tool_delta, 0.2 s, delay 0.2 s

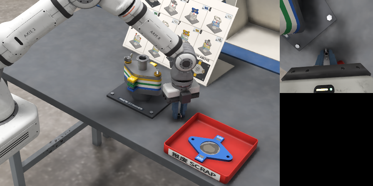R 151 964 1204, 0 100 0, 94 0 33, 16. Base. Camera 978, 1 59 81, 100 -2 0

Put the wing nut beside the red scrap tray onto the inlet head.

R500500493500500501484 B500500500
